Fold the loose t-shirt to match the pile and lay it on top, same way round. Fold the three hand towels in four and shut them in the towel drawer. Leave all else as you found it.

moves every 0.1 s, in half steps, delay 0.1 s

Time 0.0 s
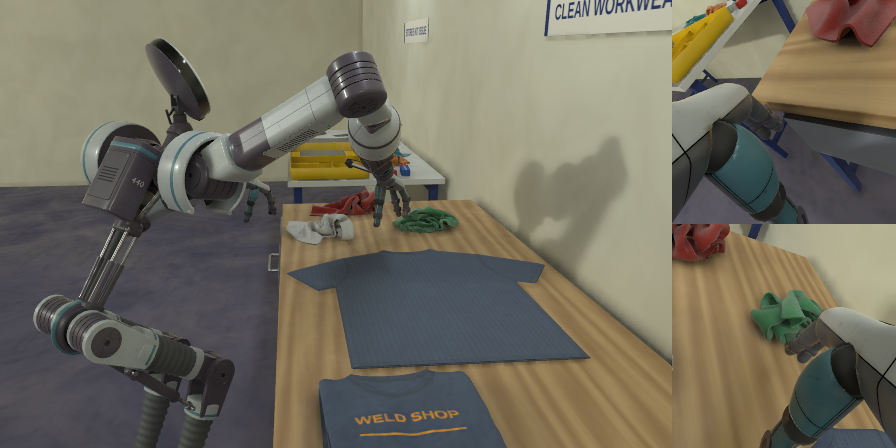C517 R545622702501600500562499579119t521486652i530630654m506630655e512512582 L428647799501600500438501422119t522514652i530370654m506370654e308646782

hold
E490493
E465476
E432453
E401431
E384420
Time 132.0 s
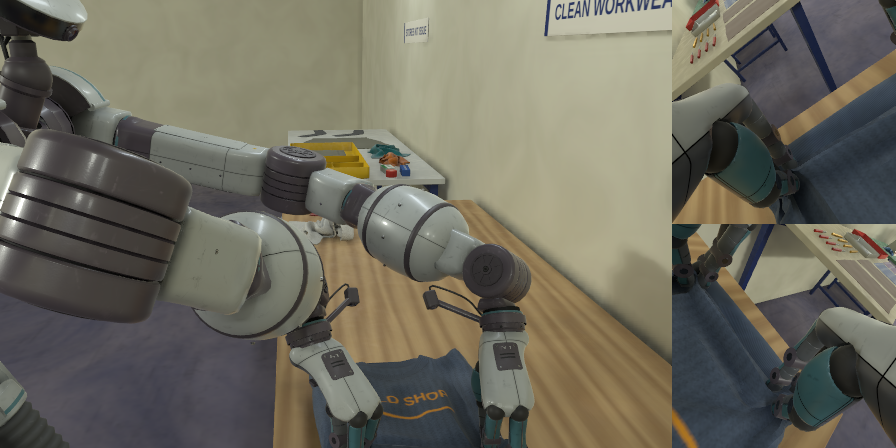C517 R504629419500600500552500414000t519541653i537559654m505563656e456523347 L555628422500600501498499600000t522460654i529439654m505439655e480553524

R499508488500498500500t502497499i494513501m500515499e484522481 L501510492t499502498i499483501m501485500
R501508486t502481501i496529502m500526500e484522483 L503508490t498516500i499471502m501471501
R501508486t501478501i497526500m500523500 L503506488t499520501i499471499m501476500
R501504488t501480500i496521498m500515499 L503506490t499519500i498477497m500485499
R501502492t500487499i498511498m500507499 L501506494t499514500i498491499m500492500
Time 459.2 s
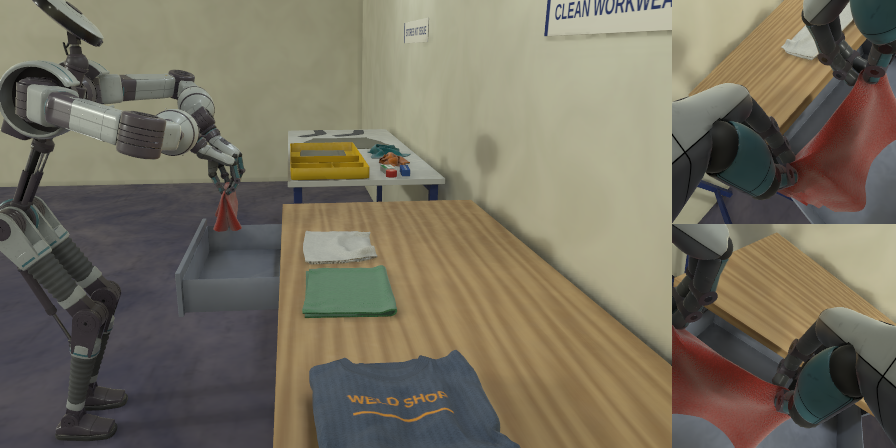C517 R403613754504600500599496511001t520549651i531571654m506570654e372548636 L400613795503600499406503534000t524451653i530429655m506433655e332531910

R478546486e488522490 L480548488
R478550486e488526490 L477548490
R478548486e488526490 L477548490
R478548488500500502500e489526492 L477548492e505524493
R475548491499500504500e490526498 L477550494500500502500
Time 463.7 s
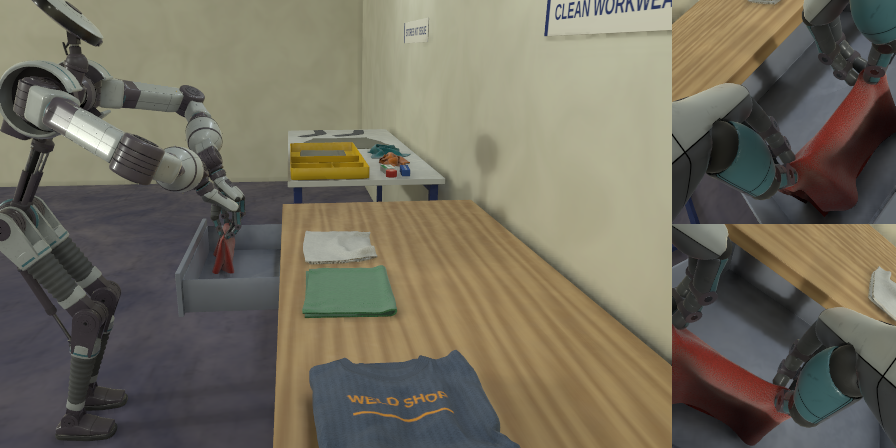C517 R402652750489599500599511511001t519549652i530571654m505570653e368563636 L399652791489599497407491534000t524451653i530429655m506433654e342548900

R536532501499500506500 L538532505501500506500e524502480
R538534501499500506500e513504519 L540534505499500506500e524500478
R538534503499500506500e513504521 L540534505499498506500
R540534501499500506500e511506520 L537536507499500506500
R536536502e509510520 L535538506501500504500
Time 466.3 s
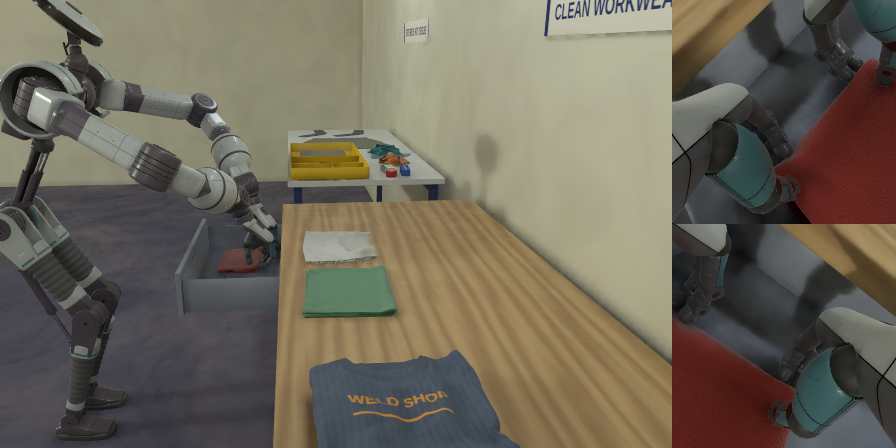C517 R429679752478597498597522511030t521533653i530583654m506583655e375572653 L426679793478597497408480534029t521467653i530417655m506417655e359556881

Rt500501500i500499500 Li500501500
hold
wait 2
R498490502501500494500 L498490500501500494500
R496480501502500486500 L494480499501500486500
R492468499502500480500 L492470501502500480500
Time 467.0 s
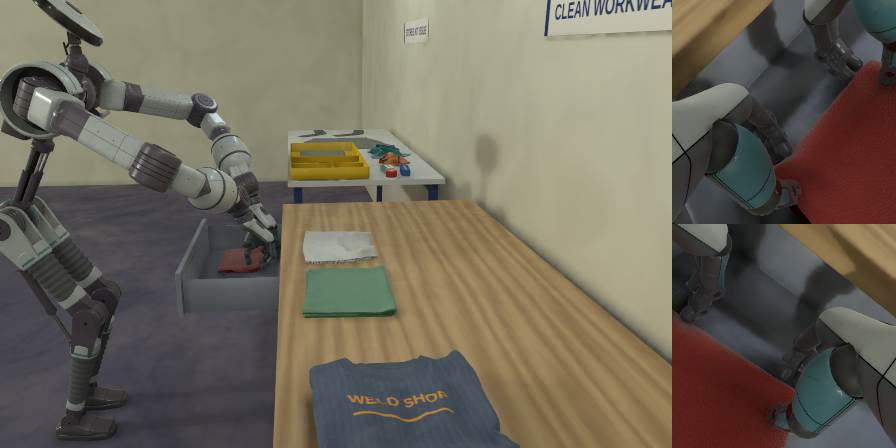C517 R429679752479598498597521511030t521532653i530583655m506583654e374572652 L426679793479598497408481534031t521468653i530416655m506416655e359556882

R488462500502500478500 L490464500502500478500
R488458500502500480500e490490476 L488458498502500480500
R486460498501500484500e494488479 L486458498501500484500
R486458499500500488500e495486481 L486458499500500488500
R484462499502500490500e493490482 L484462499500500490500
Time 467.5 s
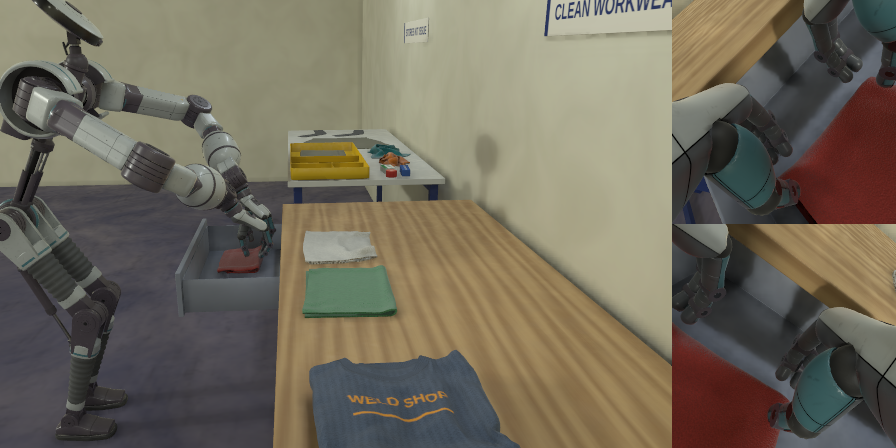C517 R428669752496600500599504511030t521532653i530583655m506583654e372570646 L425669793496600499406497534031t521468653i530417655m506416655e351558890

R488462500502500490500 L488464498500500490500
R488472498 L488474498501500492500
R492486499498500498500 L494484499501500496500
hold
R502502500500500500500
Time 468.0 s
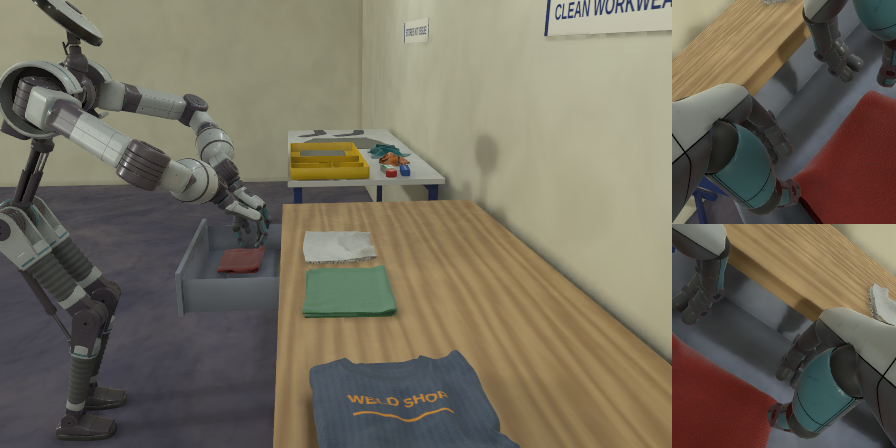C517 R425661752503600500599497511030t521532653i530583655m506583654e370568642 L422661793504600499406504534031t521468653i530417655m506416655e346557895

hold
R500498500t500499500i500502500m500502500 L500498500t500502500i500498500m500498500
R500488498500498500500t500495500i500505500m500505500 L500486500500498500500t500505500i500495500m500495500
R501476494500496500500t500494500i500505500m500506500 L500474498t500505500i500495500m500495500e504482503
R501464492500494500500i500504500 L501460496500496500500e506474503
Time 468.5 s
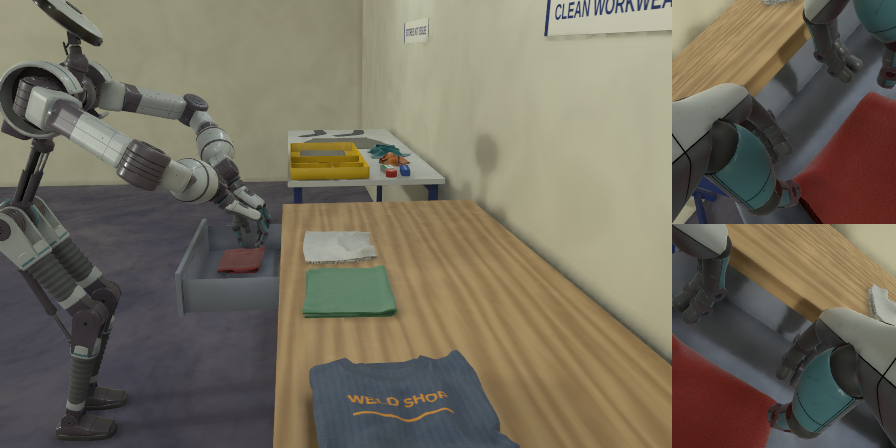C517 R425660752503600500599497511034t521531653i530585655m506585654e370568642 L422660793504600499406504533035t521470653i530414655m506414655e346557895

R502456490500494500500 L501454494500494500500e506474503
R504446489500492500500e498460477 L505442495500492500500t500501500
R504438487500490500500e497454473 L505434493500492500500
R505428485500488500500e493450470 L510422490500490500500
R506428479500488502500e490450466 L513424482502492502500
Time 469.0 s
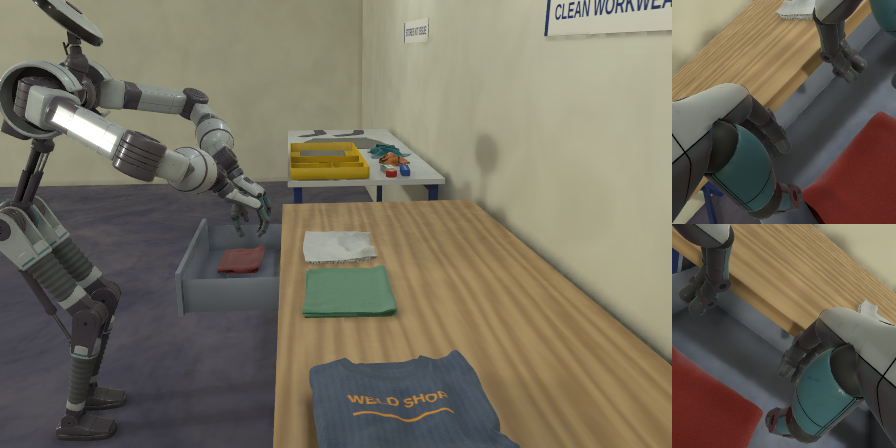C517 R426648749504600501598496518042t521527653i530589655m506589654e369560636 L423646791504600499404505528042t521473653i530411655m506411655e347549896

R512424470500496500500e486450465 L534424472502500500500
R514430458500506500500e482456462 L548436460500510500500
R517436448500512500500e478462462 L559446454500514500500
R518444444500516502500e478468465 L561454454500516502500
R513458452500522502500e484478477 L561460454500520500500
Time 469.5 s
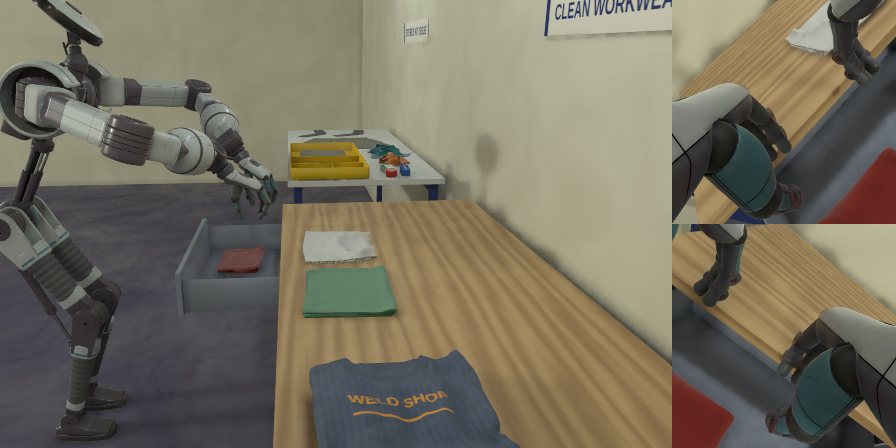C517 R428629740504600501598496519042t521527653i530589655m506589654e365548627 L432629784504600499405504530042t521473653i530411655m506411655e354540891

R506470465500528500500e494488491 L561470456500524500500
R500488476500530500500 L556486461500528500500
R499494484498530500500 L555490465498530500500
R498500487498528502500 L549498464498532500500
R498498489498528500500 L550498462498532500500
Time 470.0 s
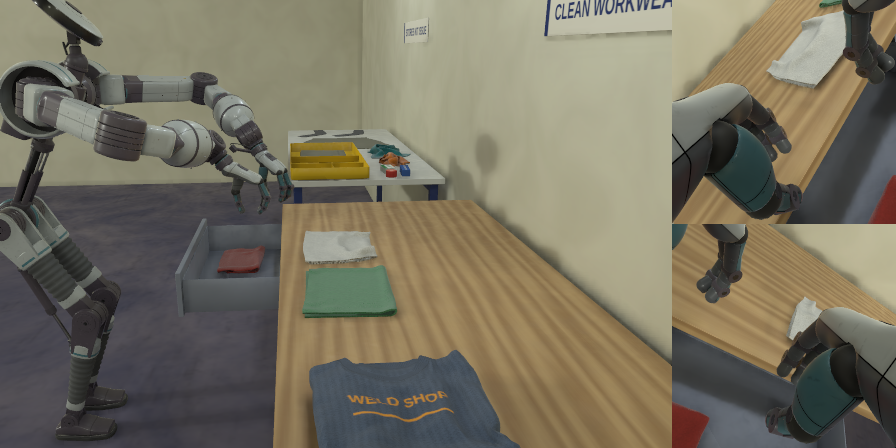C517 R430623731504600500600496495042t521527653i530589655m506590654e363546624 L446623773503600499414503551042t521473653i530411655m506411655e364532879

R500498490498530500500 L548498460498532500500
R499500492500530500500e516504521 L546498460498530500500
R501500494500530500500e518502522 L544498459500532498500
R503498494498528500500 L544498457500532498500
R503498496498528502500 L543498455500532500500
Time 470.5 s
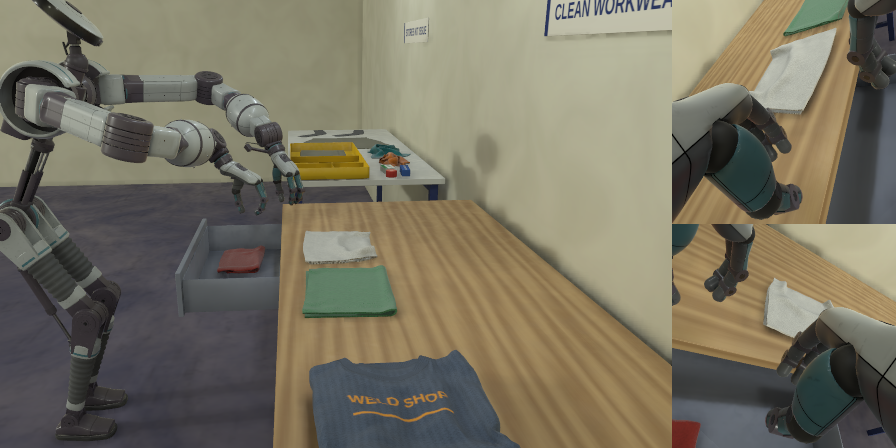C517 R429622728504600500595496469042t521527653i530589655m506590654e366548628 L459622762502600498432503573042t521473653i530411655m506411655e372532866

R504498499498530502500 L541498455498530500500
R506500499498530500500 L539500454498532500500
R508500499498528500500 L539500452500532500500
R508498499500528500500e519504530 L538498450500532498500e525534419
R510498500500530500500e521502532 L536498450500530498500
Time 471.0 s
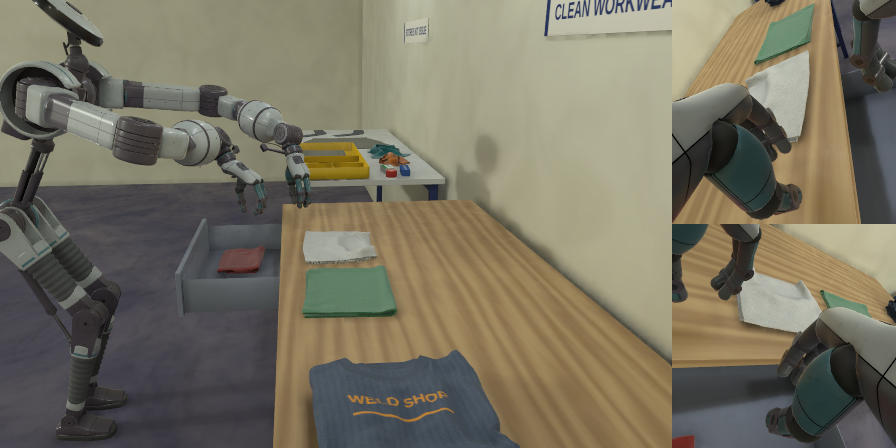C517 R430622727503600498584496446042t521527653i530589655m506589654e371551635 L469622750501600497455504589042t521473653i530411655m506411655e378544851

R512496500498530500500 L534498449500530498500
R514498502498528502500 L529500450500530500500
R514498502498524500500 L527498452500528500500
R514500502500522500500 L524498458500524500500
R512500502500520500500e514498523 L519500463502520498500
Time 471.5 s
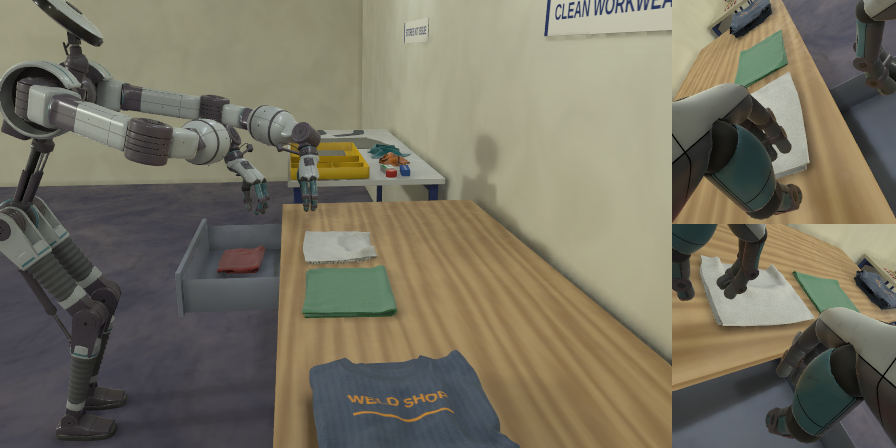C517 R434621728502600497567497426042t521527653i530589655m506590654e375553642 L478621738500600496481504598042t521473653i530411655m506411655e384551826

R510498502500518500500e516486523 L518498469502518498500
R508498501498514500500e515482519 L513498474500516498500
R506498501498510500500e512484514 L508500479500512500500
R504500501500506500500 L506500489
hold
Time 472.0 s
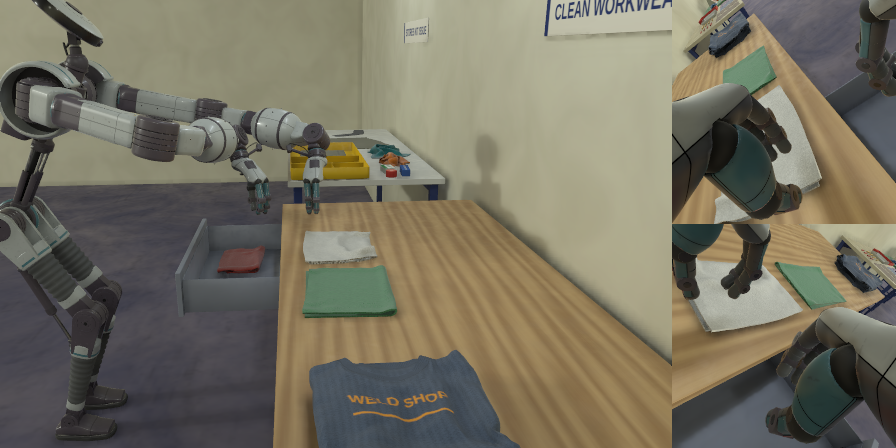C517 R436621728502600497556496417042t521527653i530589655m506589654e379550647 L481621730500600496497504600042t521473653i530411655m506411655e385552804

R500500500
hold
hold
hold
B502498500
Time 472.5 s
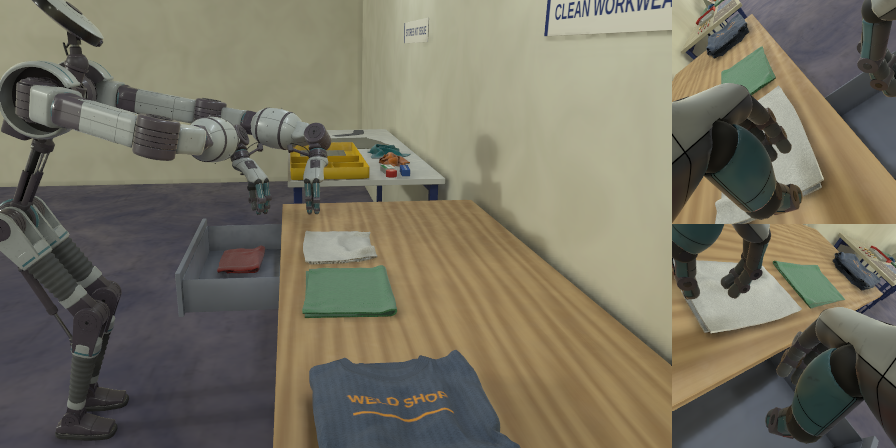C517 R436621728502600497555497417042t521527653i530589655m506589654e379550647 L482621729500600496497504600042t521473653i530411655m506411655e385551801

B507494500
B514487500
B522480499
B529474499
B534469499
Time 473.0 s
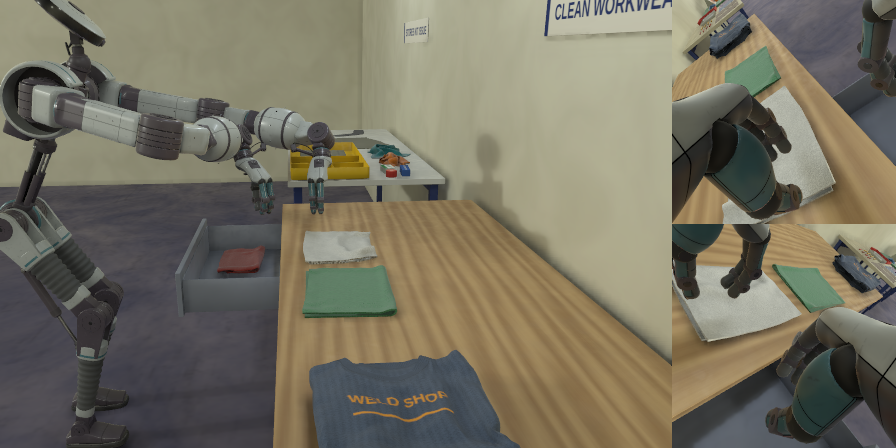C517 R441620724502600497555496417042t521527653i530589655m506589654e384550643 L486620725500600496497504600042t521473653i530411655m506411655e390551797

B537466499
B539464499
B539464499
B537466499
B534469499
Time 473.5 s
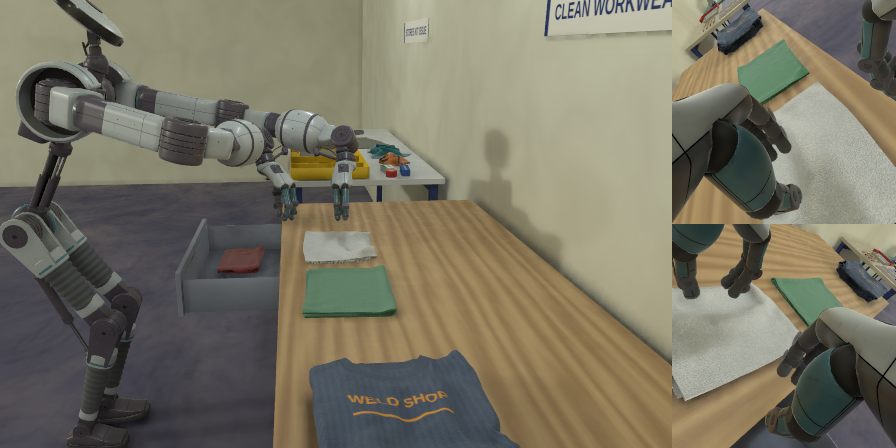C517 R462621707502600497555497416042t521527653i530589655m506590654e404550627 L507621708500600496498504600042t521473653i530411655m506411655e410551781

B530472499
B525477500
B518484500
B510491500
hold
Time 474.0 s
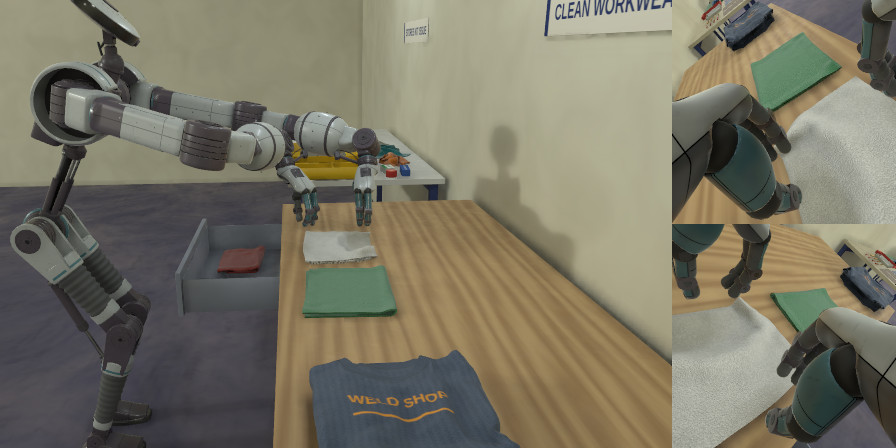C517 R478621694502600498555497416042t521527653i530589655m506590654e419550614 L523621695500600496498504600042t521473653i530411655m506411655e426551768

hold
hold
hold
hold
hold
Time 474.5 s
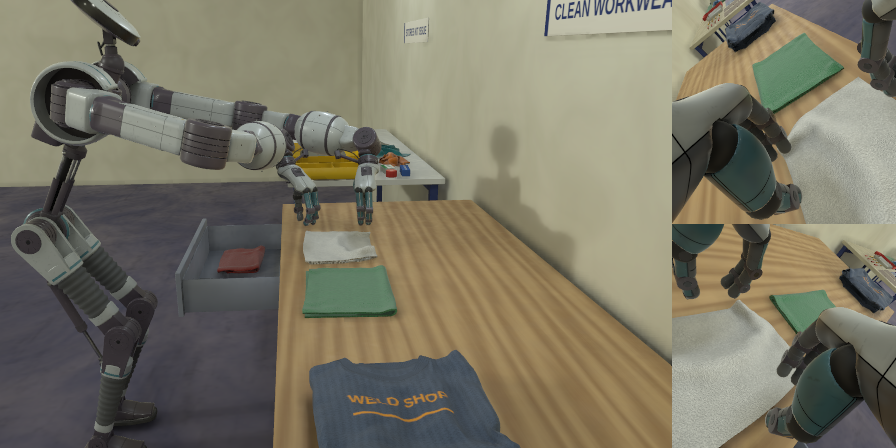C517 R478620694502600497555496416042t521527653i530589655m506589654e420550613 L523620695500600496498504600042t521473653i530411655m506411655e427551767

hold
hold
hold
hold
Le502486500
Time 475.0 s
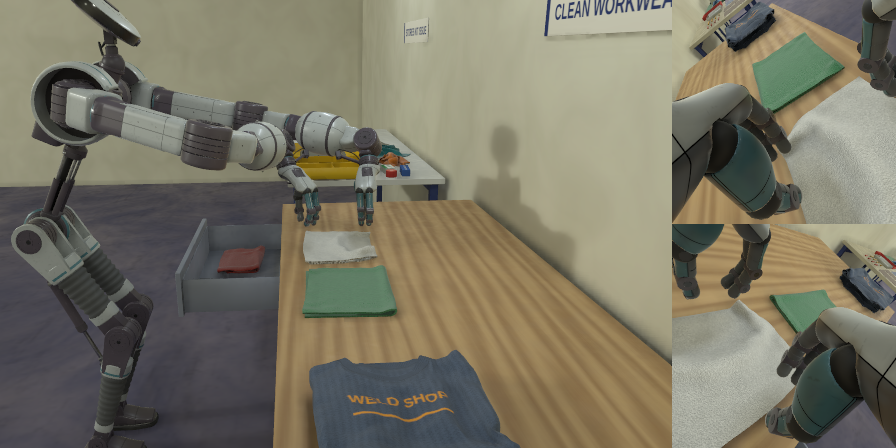C517 R478621694502600497555497416042t521527653i530589655m506589654e420550613 L523621694500600496498504600042t521473653i530411655m506411655e427551767

Le504478501
Le504476499
hold
Le503480496
L500500500
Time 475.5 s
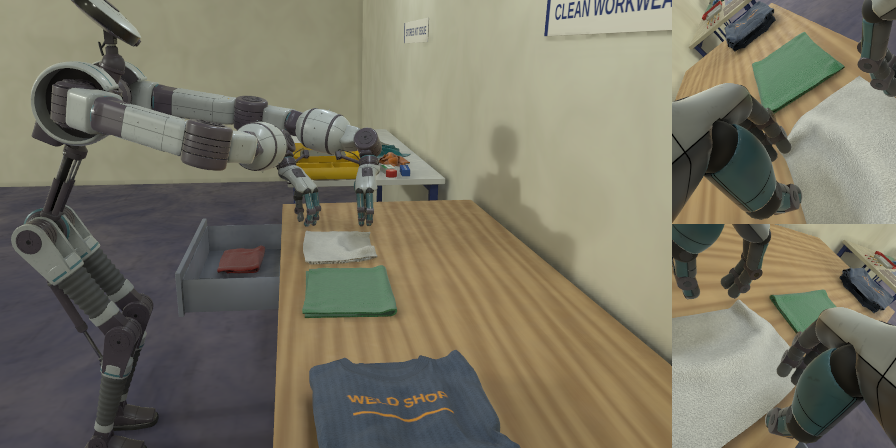C517 R478621694502600497555497416042t521527653i530589655m506589654e420550613 L523621694500600496498504600042t521473653i530411655m506411655e427547767

Le503478494
R500502500 L500502500
R502508500 L502506500
R504514501 L500514500
R506522499 L500524500
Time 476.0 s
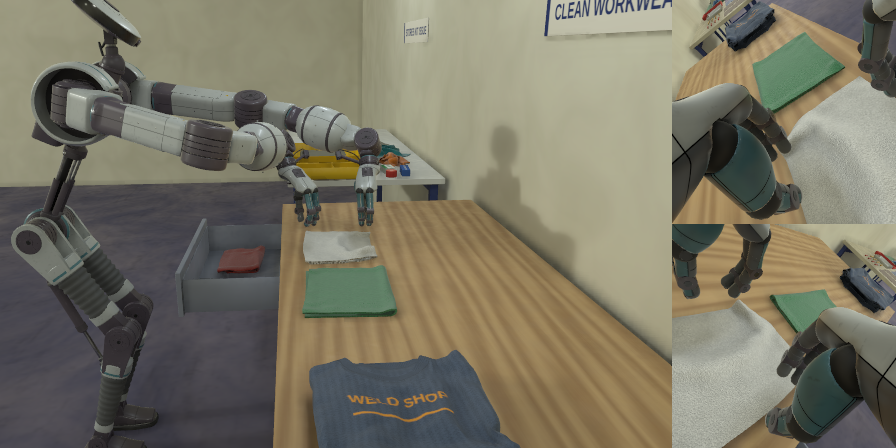C517 R478621694502600497555497416042t521527653i530589655m506590654e420550613 L523621694500600496498504600042t521473653i530411655m506411655e428544766

R508528499 L498530500
R510532500 L498532500
R510532500 L498532500e494530489
R510530500 L498530500e493532484
R508532499 L498534500
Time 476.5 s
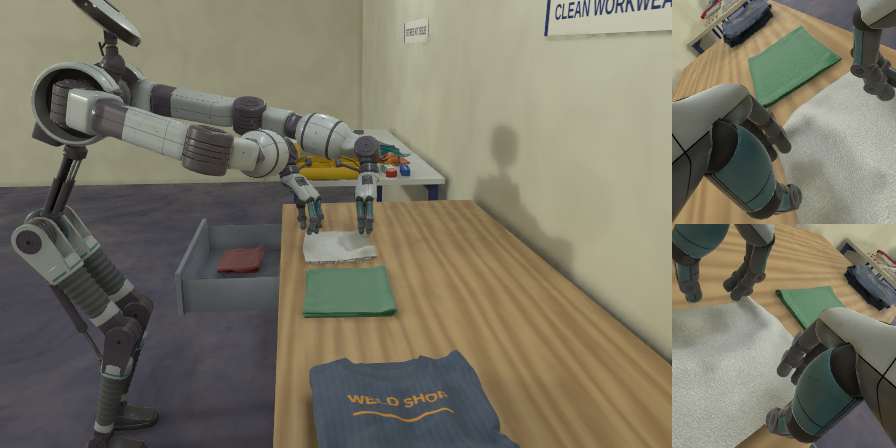C517 R480628693502600497555497416042t521527653i530589655m506589654e420554615 L523628694500600496498504600042t521473653i530411655m506411655e427550763

R508532499 L500530500
R508532499e501508506 L498534500
R508530499 L500530500
R504528501 L498530500
R500526500 L496524497
